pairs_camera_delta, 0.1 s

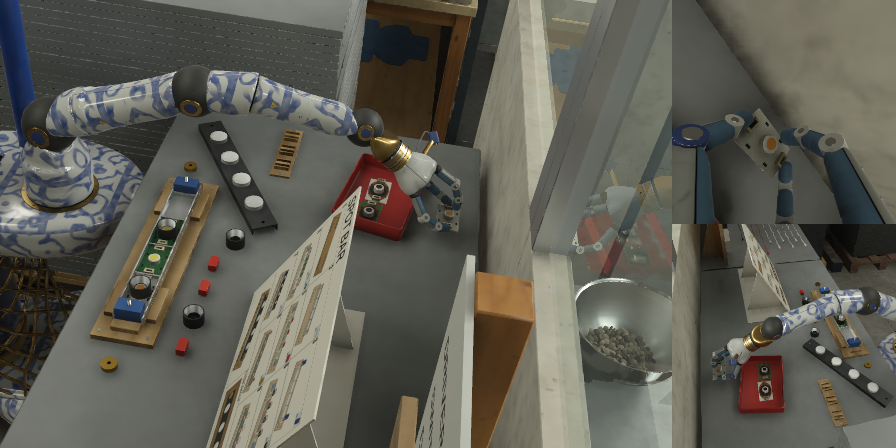R 237 -34 1667, 73 60 33, 17 30 -94, 50, tips 0 -47 146, 4 2 142, -40 26 146. Base. Camera 1110, 10 -75 -65

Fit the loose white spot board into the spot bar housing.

position x=-44 y=-2 z=-12 rotation rx=+1.2 ry=-3.1 rz=+3.8 grip=-15 thumb thumb_x=+0 thumb_y=+8 thumb_z=-1 index index_x=+0 index_y=+0 index_z=-1 middle middle_x=+8 middle_y=-11 middle_z=-2 | base forward=+0 left=+0 turn_left=+0.0
